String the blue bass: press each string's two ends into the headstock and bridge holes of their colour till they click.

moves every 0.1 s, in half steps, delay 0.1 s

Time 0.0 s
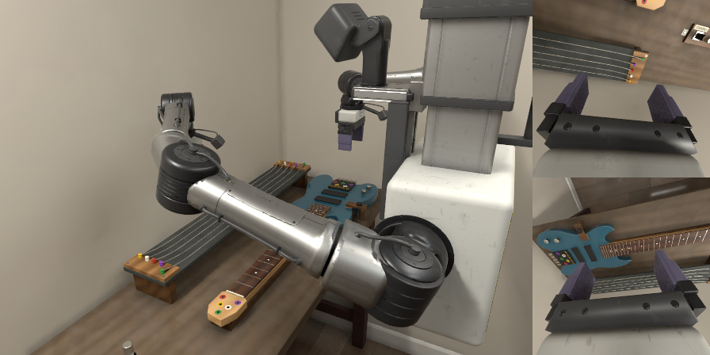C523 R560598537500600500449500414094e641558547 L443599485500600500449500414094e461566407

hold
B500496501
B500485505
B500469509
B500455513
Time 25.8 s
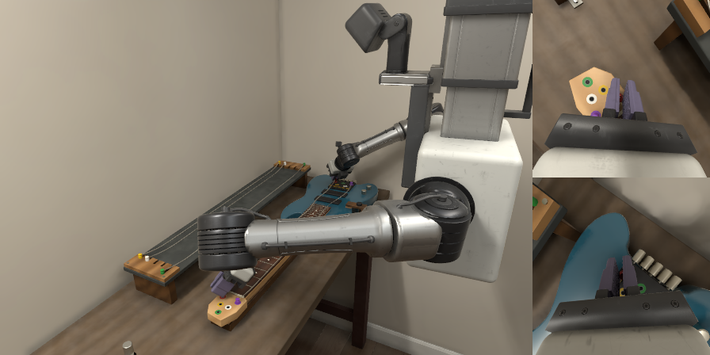C523 R566669643482574565597500526010e647598601 L459668458435574485477500597009e477592395

hold
hold
R502506499 L502506499
R500502500500500500510 L500502500499500498510
R500502500500500500507 L500502500502500499507
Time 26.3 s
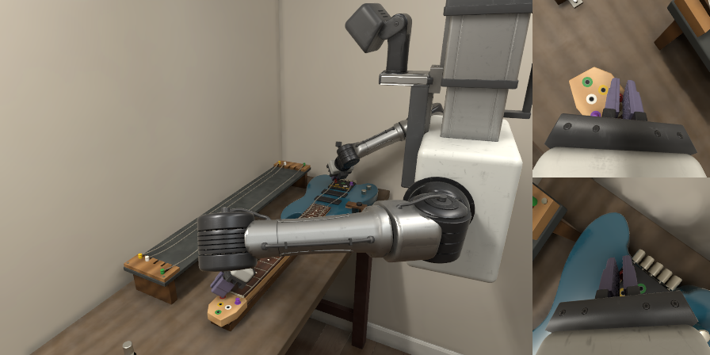C523 R566669643482574565597500526010e647598601 L459668458435574484477500597009e477592395

hold
L500500500500500500500
R500498500 L500496500
R500488500 L501488502
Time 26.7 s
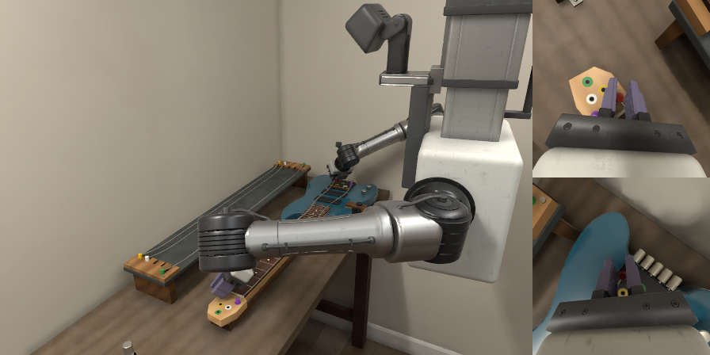C523 R566669643483574565597500526017e646599601 L459669458435574485477500597016e477593395

R500480497 L503480500
R502482499 L502482499
R502490499 L502490499
R500496500 L500496500
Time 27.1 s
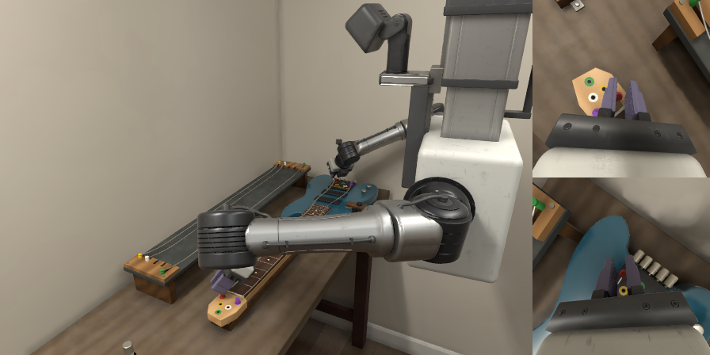C523 R566666643482574565597500526017e648598601 L459665458435574485477500597016e477591395

hold
hold
R500500500500500500484 L500500500500500500484
hold
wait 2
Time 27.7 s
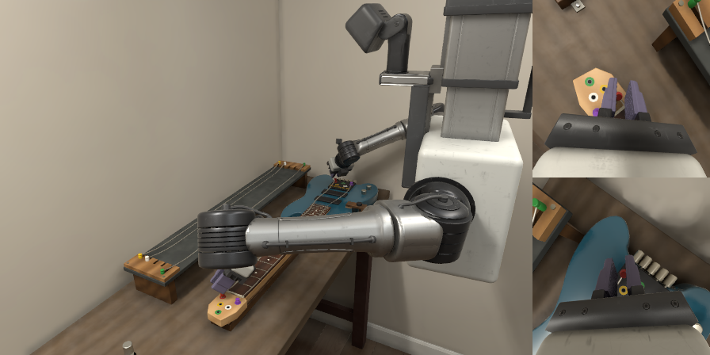C523 R566665643482574565597500526017e648598601 L459665458435574485477500597016e477590395

hold
hold
hold
R500506500 L500508500
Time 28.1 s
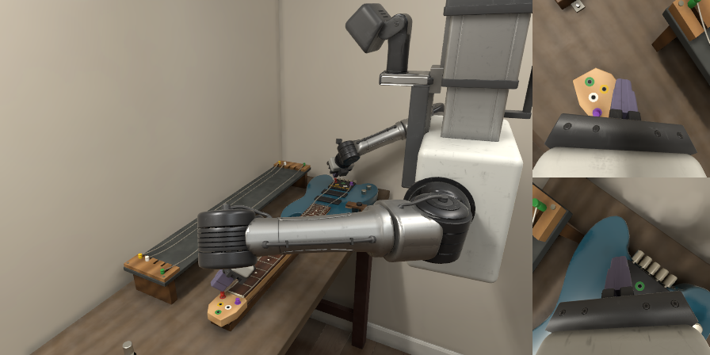C523 R566665643482574565597500526000e648598601 L459665458435574485477500597000e477590395

R500514500 L502514499
R502516499 L502516499
R503516498 L503514498
R506520495 L504518495
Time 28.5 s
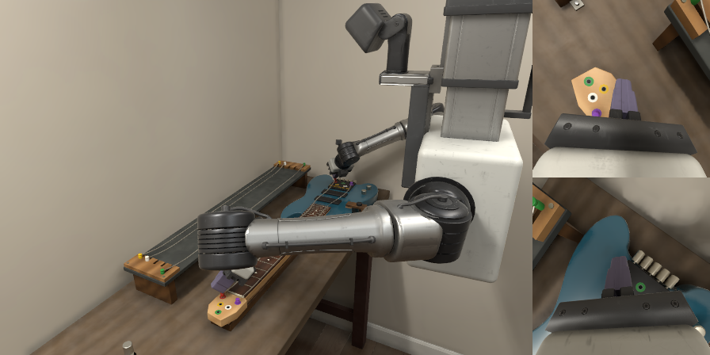C523 R566666643482574565597500526000e647598601 L459666458435574485477500597000e477591395

R508524494 L505522494
R510526493 L504522492e500508503
R509524496 L504522492e500508503
Le500506503
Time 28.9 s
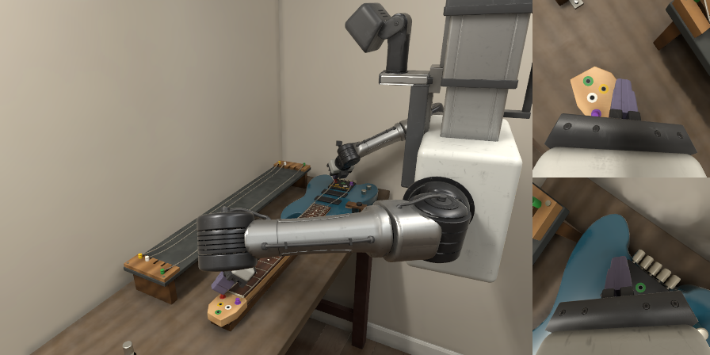C523 R566668643482573566597500526000e647598601 L459667458434574485477500597000e477592395

R508524494
hold
hold
hold
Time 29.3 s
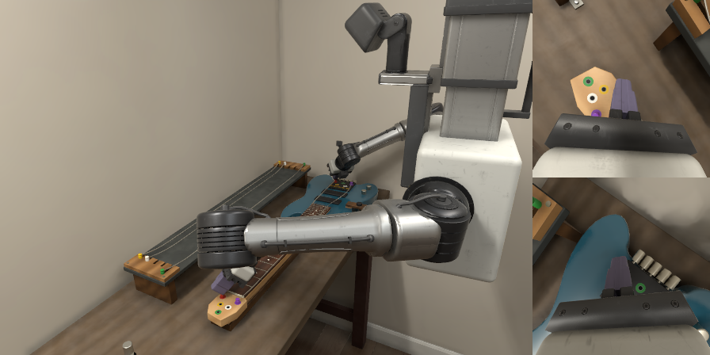C523 R566668643482573566597501526000e648598601 L459668458434574485477499597000e477591395

hold
hold
R505512496 L503510498
R500500497 L500498500
R496484501 L497482502
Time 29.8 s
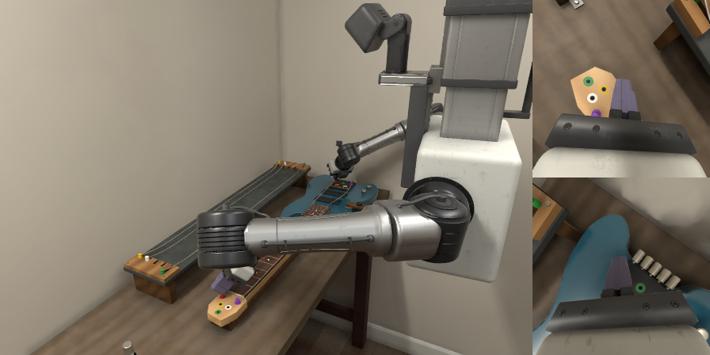C523 R566668643482573565597500526000e647599601 L459667458435574484477500597000e477591395

R489466505499500498526 L488464507500500500526
R472452516500500500500 L467452516
R455452523 L447452526
R435452533e443482517 L429454535
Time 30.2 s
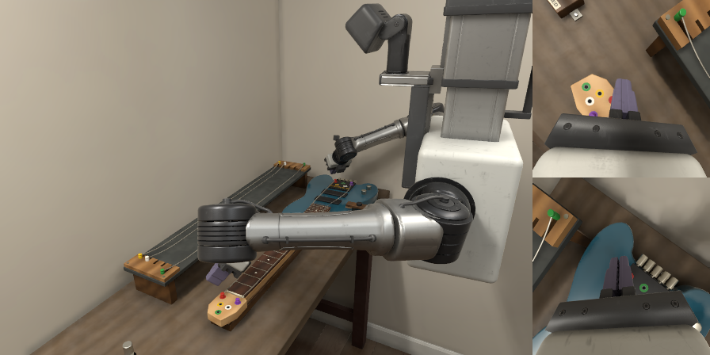C523 R562661645483574565597500526006e646598601 L455660460435574484477500597000e477588395

R422456539e427480519 L413456544
R413460544e417480511 L407462548
R413470544e411486511 L405470547
R410482543e405488505 L407480546
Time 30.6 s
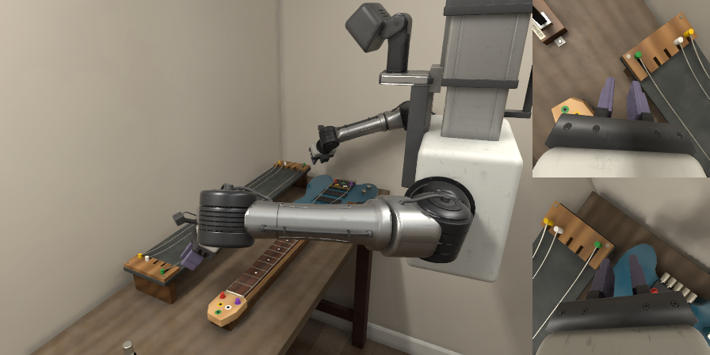C523 R546652653482574565596500526026e632594604 L437652469435574484477500597026e477584401

R409492544498500501500e397494501 L405490547
R409498544e392498495 L408500547
R410502546 L410502546
R416506541 L417506543
